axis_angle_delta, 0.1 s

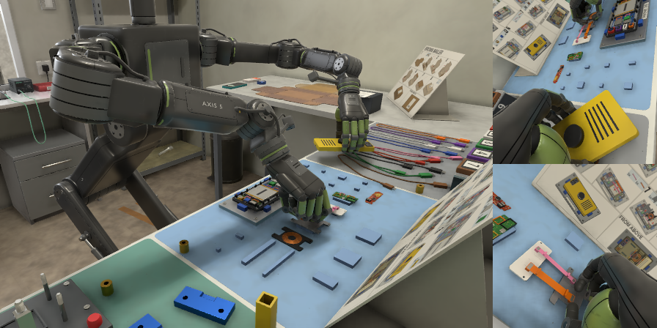R 564 -147 10, 3 0 -100, 100 -8 3, 7, tips 18 31 107, 18 63 108, 6 44 73, -10 39 64, -22 40 58. L 526 228 53, -2 -1 -100, -53 85 0, 67, tips 15 -7 124, 21 -90 125, 4 -90 125, -13 -90 121, -27 -85 109. Base. Camera 765 -709 388, -47 79 -40, 86 51 1

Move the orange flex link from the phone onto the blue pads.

right position: -0.1 0.0 1.1; rotation: 0.00 0.01 1.00 0.8; gripper: 0.7; thumb: 0.0 0.0 0.1; index: 0.0 -0.1 0.0; middle: 0.0 0.0 0.0; ring: 0.0 0.1 0.2; little: 0.1 0.0 0.1
left position: 0.0 0.0 0.0; gripper: 5.2; thumb: 0.4 -6.1 -2.4; index: 0.0 3.9 -0.6; middle: 0.1 2.1 -0.3; ring: 0.0 1.1 0.0; little: 0.0 0.0 0.0
base: 0.0 0.0 0.0
